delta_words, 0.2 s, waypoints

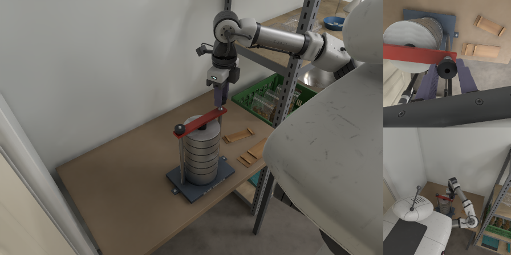R 82 500 663, 0 100 -1, 52 1 85, 31. Base. Camera 809, -1 68 73, 100 2 0

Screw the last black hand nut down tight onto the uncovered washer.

R down 8 tipaway 0 close 31 B500500500
